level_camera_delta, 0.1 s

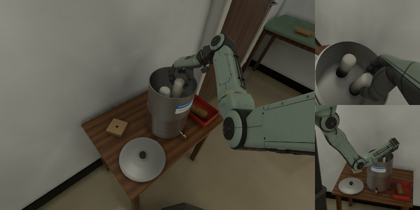R 145 523 620, 0 100 -1, -84 0 54, 40, tips 20 27 149, 31 86 150, 8 86 150, -13 50 69. Base. Camera 1434, 5 74 67, 100 -7 0

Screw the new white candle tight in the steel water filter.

R501499501501536499485t502533489i498481495m500482494r500500499 B500500500
